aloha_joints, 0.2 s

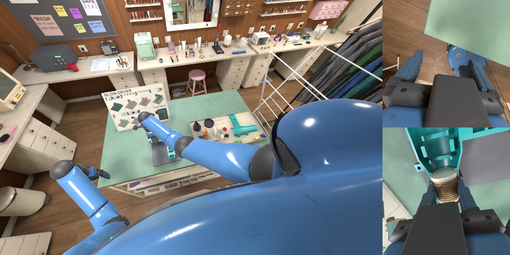R joints -24 40 46 0 -86 126, 604 20 73, 0 0 -100, -98 20 0, 46. L joints 23 8 105 0 -112 -23, 441 371 121, 1 0 -100, 1 -100 0, 94. Torso joints 827. Base. Camera 94 -29 860, 50 -23 -83, -42 -91 0
[0.408, 0.133, 1.833, 0.004, -1.962, -0.400, 1.00, -0.422, 0.695, 0.803, 0.000, -1.498, 2.195, 0.49, 0.827, 0.000, 0.000, 0.000]

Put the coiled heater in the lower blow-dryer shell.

[0.408, 0.133, 1.833, 0.004, -1.962, -0.400, 1.00, -0.421, 0.695, 0.800, 0.000, -1.495, 2.194, 0.65, 0.827, 0.000, 0.000, 0.000]
